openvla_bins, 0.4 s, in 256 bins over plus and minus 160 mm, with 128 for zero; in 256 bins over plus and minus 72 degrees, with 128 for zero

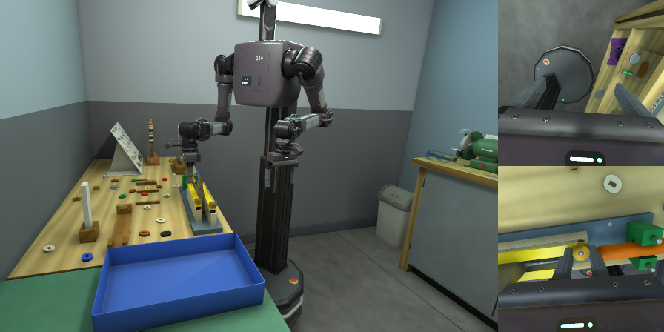R -252 54 1191, -5 96 26, -28 -26 92, 26. L 124 64 1112, -5 96 26, -88 8 -47, 110. Base. Camera 1252, 5 -97 -26

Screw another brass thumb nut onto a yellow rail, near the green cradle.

127 128 129 130 97 119 0 128 128 128 128 128 128 255 128 128 128
